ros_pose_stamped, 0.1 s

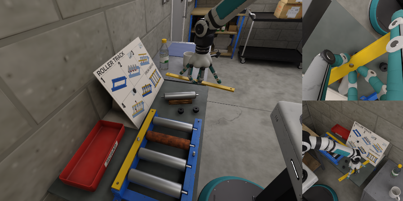R 450 -276 101, 0 1 -100, 21 98 1, 21, tips 0 -21 147, 100 -33 140, 10 14 146, -10 14 145, -99 -32 141. Base. Camera 425 426 527, 29 -72 -63, -94 -34 -5
pose: {position: {x: 0.4499, y: -0.2762, z: 0.1007}, orientation: {x: -0.107, y: -0.994, z: -0.004, w: 0.000}}
gripper: {position: 0.0206}
thumb: {thumb_x: 0.0000, thumb_y: -0.0211, thumb_z: 0.1471}
index: {index_x: 0.1000, index_y: -0.0328, index_z: 0.1399}
middle: {middle_x: 0.0097, middle_y: 0.0136, middle_z: 0.1458}
ring: {ring_x: -0.0100, ring_y: 0.0139, ring_z: 0.1453}
little: {little_x: -0.0989, little_y: -0.0322, little_z: 0.1407}
base: {forward: 0.0000, left: 0.0000, turn_left: 0.000}

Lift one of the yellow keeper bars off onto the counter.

pose: {position: {x: 0.4556, y: -0.3244, z: 0.0938}, orientation: {x: -0.029, y: -1.000, z: -0.001, w: -0.002}}
gripper: {position: 0.0059}
thumb: {thumb_x: 0.0000, thumb_y: 0.0004, thumb_z: 0.1347}
index: {index_x: 0.1002, index_y: -0.0325, index_z: 0.1400}
middle: {middle_x: 0.0107, middle_y: -0.0024, middle_z: 0.1387}
ring: {ring_x: -0.0117, ring_y: -0.0011, ring_z: 0.1391}
little: {little_x: -0.1002, little_y: -0.0323, little_z: 0.1399}
base: {forward: 0.0000, left: 0.0001, turn_left: 0.000}
